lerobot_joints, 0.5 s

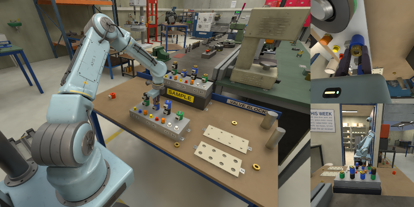R joints -36 52 -42 99 31 56 46, 591 82 115, 0 0 -100, 100 3 0, 27. Torso joints 516. Base. Camera -3 -343 572, 67 50 -55, 60 -80 0
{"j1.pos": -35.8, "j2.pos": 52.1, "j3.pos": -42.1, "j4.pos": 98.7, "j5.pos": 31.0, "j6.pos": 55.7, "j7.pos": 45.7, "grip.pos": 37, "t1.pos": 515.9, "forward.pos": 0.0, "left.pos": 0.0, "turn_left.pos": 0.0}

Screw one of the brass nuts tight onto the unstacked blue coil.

{"j1.pos": -43.5, "j2.pos": 60.3, "j3.pos": -59.1, "j4.pos": 100.5, "j5.pos": 42.5, "j6.pos": 68.4, "j7.pos": 94.3, "grip.pos": 0, "t1.pos": 515.2, "forward.pos": 0.0, "left.pos": 0.2, "turn_left.pos": 0.0}
